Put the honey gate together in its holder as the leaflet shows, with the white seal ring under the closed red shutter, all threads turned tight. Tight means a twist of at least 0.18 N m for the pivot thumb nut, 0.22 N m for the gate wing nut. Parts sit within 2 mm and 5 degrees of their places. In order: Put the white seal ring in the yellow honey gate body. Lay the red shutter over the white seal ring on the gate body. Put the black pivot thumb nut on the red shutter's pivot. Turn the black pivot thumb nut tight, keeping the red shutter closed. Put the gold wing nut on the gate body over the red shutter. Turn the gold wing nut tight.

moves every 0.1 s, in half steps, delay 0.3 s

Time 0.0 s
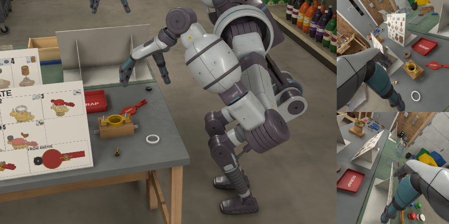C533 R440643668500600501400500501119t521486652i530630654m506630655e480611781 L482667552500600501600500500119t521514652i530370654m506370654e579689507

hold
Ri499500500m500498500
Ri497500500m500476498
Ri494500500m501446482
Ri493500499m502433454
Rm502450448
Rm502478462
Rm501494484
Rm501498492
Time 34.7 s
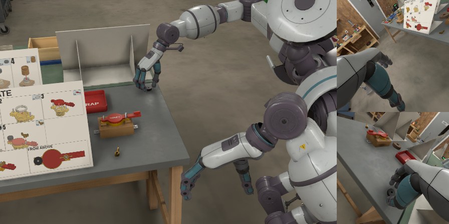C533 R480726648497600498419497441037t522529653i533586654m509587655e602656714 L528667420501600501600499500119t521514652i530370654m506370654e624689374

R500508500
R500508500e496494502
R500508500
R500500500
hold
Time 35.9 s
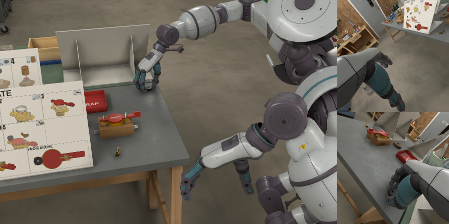C533 R480727648497600498419497441037t522529653i533586654m509587655e602656714 L528667420501600501600499500119t521514652i530370654m506370654e625689374

Rt500505500i500496500m500495500
Rt500504500i500496500m500495500
Rt500504500i500496500m500495500
Rt500504500i500496500m500495500
Rt499500500i500496500m500500499
Ri500496500m500500499
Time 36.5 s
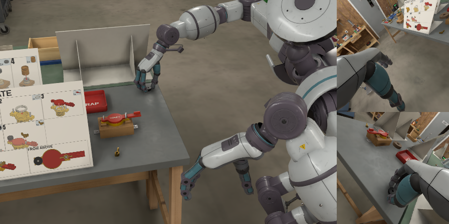C533 R480727648497600498419497441026t522535653i533582654m509580655e602656714 L528667420501600501600499500119t521514652i530370654m506370654e625689374

Rt500503499i501500500m500498499
Rt501508498i500499499m500495499
Rt501510498i500499499m500494499
Ri499497499m500495499
Rt500509498
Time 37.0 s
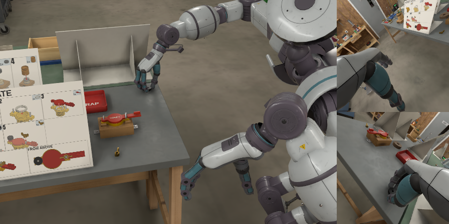C533 R480727648497600498419497441021t521536654i534577655m509578654e602656714 L528667420501600501600499500119t521514652i530370654m506370654e625689374

Rm500495498
hold
Rt500509498m499494498
Ri499496499
R500478498t500510498
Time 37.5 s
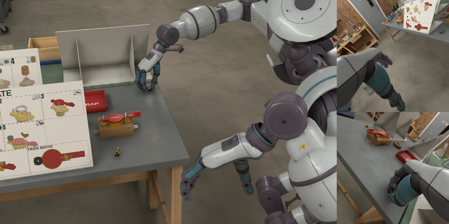C533 R480727648497600498419497441019t522538653i533577654m509577655e602656714 L528667420501600501600499500119t521514652i530370654m506370654e625689374

R500446496500498500500m500494498
R493426470500480500500t500510497i500496499
R484428436500458500500
R476442407500440500500t500511497
R471452393500432500500t500512497m500493497
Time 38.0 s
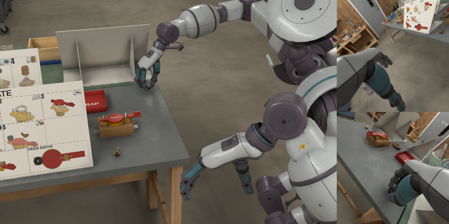C533 R480723647497600498419496441018t522538654i533577654m508577655e602655714 L528667420501600501600499500119t521514652i530370654m506370654e625689374

R471458389500428498500
R471456387500426498500i499495499
R469460387500424500500e368474435
R463464387500424500500e362478423
R453476391500424500500e356482405
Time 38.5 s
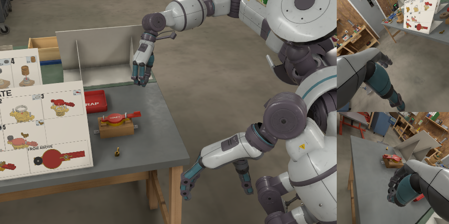C533 R475708626498600497456497410018t522539653i534577654m509577655e582649708 L528667420501600500600499500119t521514652i530370654m506370654e624689374

R444488395500424498500e355488389
R432500402500424498500e355496371
R424508406502424500500e359514355
R420518412502426500500
R420520416502428500500
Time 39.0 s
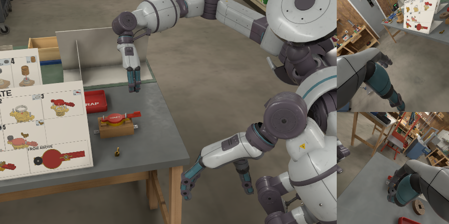C533 R465700599500600496520497402018t522538653i534577654m509577655e548644687 L528667420501600500600499500119t521514652i530370654m506370654e624689374

R424520420502432500500
R430516424502436502500e414510320
R440514435504444502500e438502333
R453510451504456504500e455502361
R469506469504472504500e476500407
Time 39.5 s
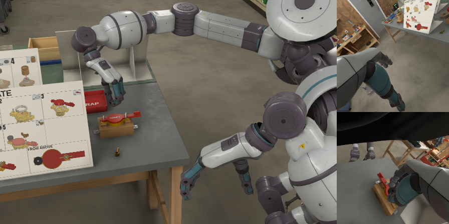C533 R446703578503600496574495433018t522538653i534576655m509577655e517649648 L528667420501600500600499500119t521514652i530370654m506370654e625689374

R486504488
hold
hold
hold
hold
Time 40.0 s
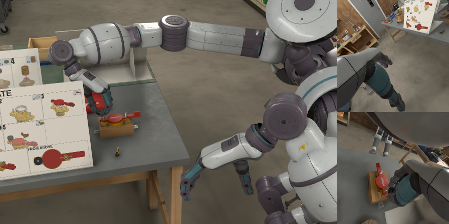C533 R436705566504600498592496461018t522538653i534576655m509577655e507651619 L528667420501600500600499500119t521514652i530370654m506370654e624689374

R502502502
R508504504
R510506506
R510506506
R508506506
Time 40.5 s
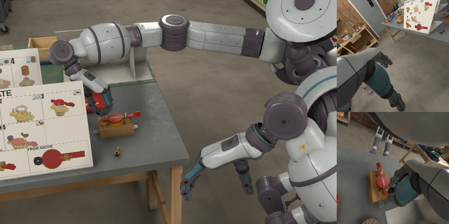C533 R436705567503600499592497461018t522538653i534576655m509577655e507650620 L528667420501600501600499500119t521514652i530370654m506370654e624689374

R508508506
R506510504
R504510504
R502510500
R500508500
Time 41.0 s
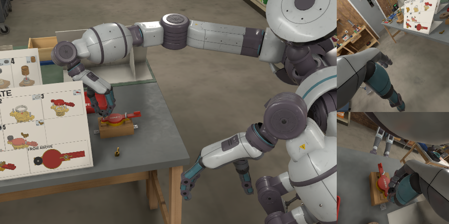C533 R438707568503600499592497461018t522538653i534576655m509577655e508651624 L528667420500600501600500500119t521514652i530370654m506370654e624689374

R500506498
R500506500
R500506500
R500506500
R500506500
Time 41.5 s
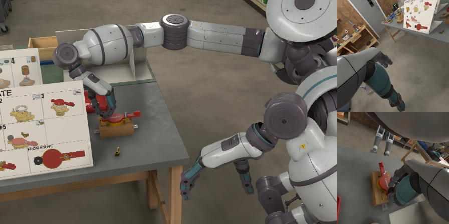C533 R439709569503600499592497460018t522538653i534576655m509577655e508652625 L528667420501600501600499500119t521514652i530370654m506370654e624689374

R500506500
R500506500
R500504500
R500506500
R500500500
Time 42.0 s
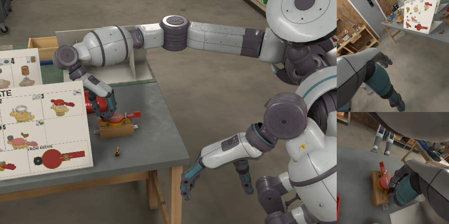C533 R439711569503600499592497461018t522538653i534576654m509577655e508653625 L528667420501600501600499500119t521514652i530370654m506370654e624689374

hold
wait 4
R500500500500544500500
R500502500500588498500e530504599
R500502504498612498500t501512497m500495498
R500500502498614500500e559494639
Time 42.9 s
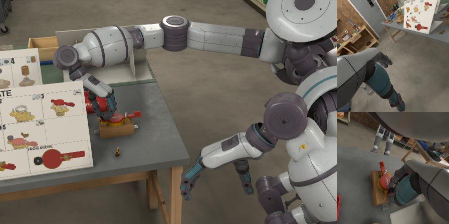C533 R439711569503600499592497461018t522538653i534576654m509577655e508653625 L528667420501600501600499500119t521514652i530370654m506370654e624689374

R500500500496616500500e569486638
R500500498496614500500
R500500498494604502500e562468599
R498502498496592502500
R498502498496582502500e545442551
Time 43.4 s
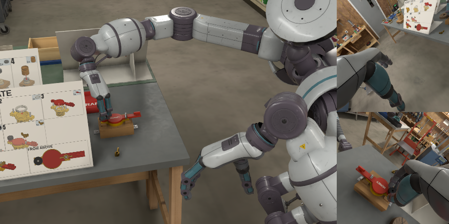C533 R439711568502600499529499404018t522538653i534576654m509577654e519652653 L528667420500600501600500500119t521514652i530370654m506370654e624689374

R498500498496572502500
R500502498496562502500e524428511
R500502498498558502500
R498502496498556502500
R498502496500556500500e508436482
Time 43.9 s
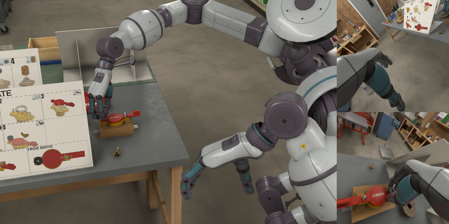C533 R438711568499600498453498412018t522538653i534576654m509577654e531639669 L528666420500600501600500500119t521514652i530370654m506370654e624689374

R498504498500554500500e504468490
R498504498502554500500e494504494
R498504498502558500500e490532502
R496504498502570500500e480556498
R496504500502580500500e470566487
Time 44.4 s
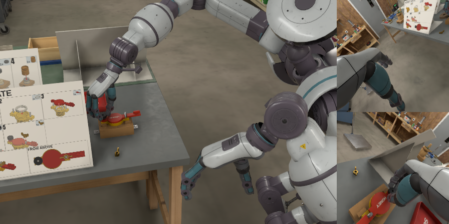C533 R438711568498600497417497444018t522538653i534576654m509576654e533624667 L528667420500600501600500500119t521514652i530370654m506370654e624689374

R494504500502594500500
R494504500502604500500
R496506500504612500500e442492403
R496506500506614498500
R496504502506588498500e452496405
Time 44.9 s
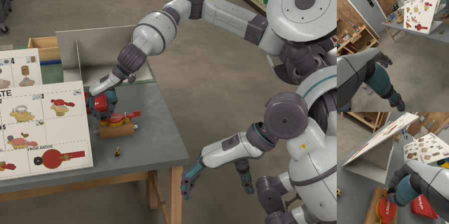C533 R438711568497600498400497504018t522537653i534576654m509576654e528635664 L528666420500600500600500500119t521514652i530370654m506370654e625689374

R498506502506546500500
R498504502504514500500
hold
hold
R500504502502498498500t502509498i499497499m500497499
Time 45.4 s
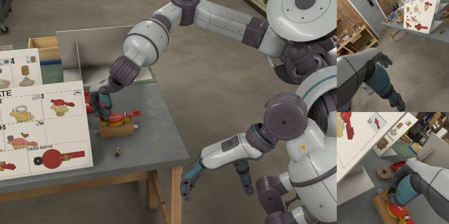C533 R438711568497600501431497572018t521538653i533575654m509577654e517634645 L528667420501600501600499500119t521514652i530370654m506370654e625689374

R502504502502494498500t501503500i500499500m500499500
R502504502502492498500t500499500i500501500m500501500
R500502502502492500500
R500500500500486500500t500499500i500501500m500501500
R500498500500474500500i500502500m500501500
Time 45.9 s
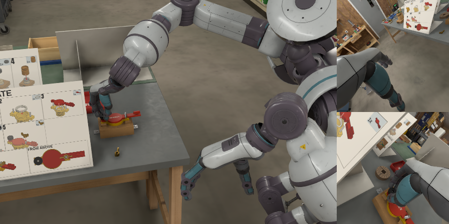C533 R438711568497600502430496572019t521537654i533576654m509577654e517634644 L528667420500600501600500500119t521514652i530370654m506370654e625689374

R500498500500442500500t500497500i500504500m500504500e529496555
R502498500500412500500t500495499i500507500m500507500
R504496504498394500500t500495499e556508597
R502496504498392500500t500498499m500503500
R500496502496404502500e548510571
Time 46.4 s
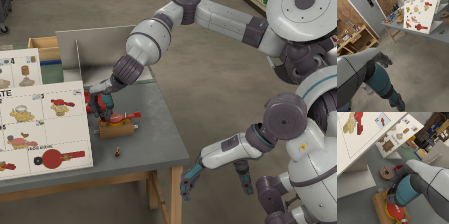C533 R438711568497600502416496555024t521534654i534578654m509579655e520633650 L528667420501600501600499500119t521514652i530370654m506370654e625689374

R500498500496416502500t500501500e537504551
R500496500496424500500
R500498502496430500500
R498500502496436500500
R496500502496438500500
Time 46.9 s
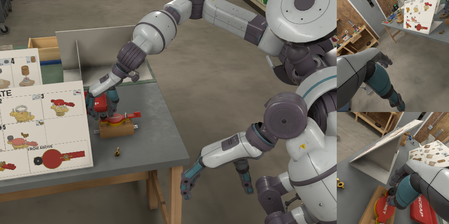C533 R439711568496600500404497474033t521531653i534584654m509585655e531635668 L528667420500600501600500500119t521514652i530370654m506370654e624689374

R498500500498436500500
R498500500498434500500e486586498
R500498502498432500500e480598488
R500502504500428498500
R498500502500420498500
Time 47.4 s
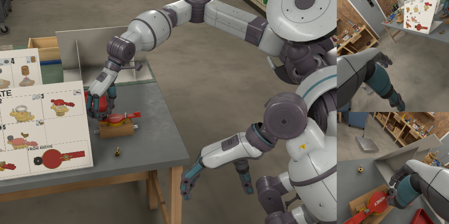C533 R439710568497600498433497425033t521531653i534584654m509585655e533643672 L528667420500600501600500500119t521514652i530370654m506370654e625689374

R500502498500414498500
R500502496500404498500e444530415
R500502498500396498500
R500500498502390498500e431502374
R500500498502390498500i500499500m500498500
